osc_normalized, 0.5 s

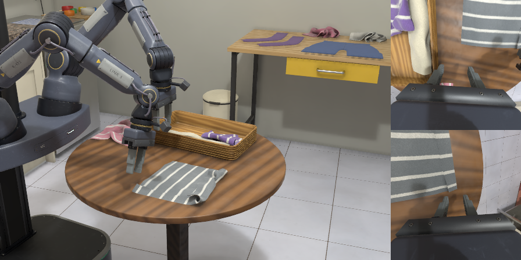R 534 -74 62, 0 -37 -93, 0 -93 37, 35. L 501 152 122, 0 0 -100, -5 -100 0, 58. Camera 1275 -1134 731, -42 82 -39, 89 45 0

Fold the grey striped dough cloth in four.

[0.050, -0.004, -0.170, -0.062, 0.009, -0.003, 0.43, 0.000, 0.000, 0.000, 0.000, 0.000, 0.000, -0.06]
